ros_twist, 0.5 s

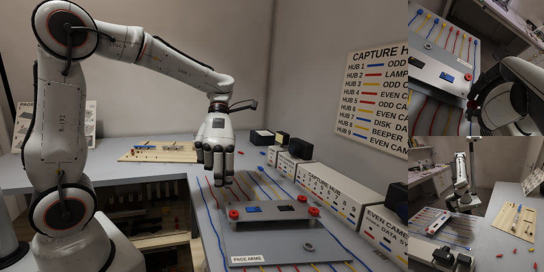R 412 -187 100, 0 1 -100, -82 -58 -1, 15, tips 22 49 177, 34 85 178, 8 84 177, -14 60 79, -31 60 72. Base. Camera -17 -500 380, 71 65 -27, 67 -74 0

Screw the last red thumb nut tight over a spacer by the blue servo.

twist: {linear: {x: -0.038, y: -0.050, z: -0.014}, angular: {x: 0.01, y: -0.01, z: 0.70}}
gripper: {position: 0.001}
thumb: {thumb_x: 0.000, thumb_y: 0.000, thumb_z: 0.000}
index: {index_x: 0.000, index_y: 0.000, index_z: 0.000}
middle: {middle_x: 0.000, middle_y: 0.000, middle_z: 0.000}
ring: {ring_x: 0.000, ring_y: 0.000, ring_z: 0.000}
little: {little_x: 0.000, little_y: 0.000, little_z: 0.000}
cmd_vel: {linear: {x: 0.000, y: 0.000}, angular: {z: 0.000}}
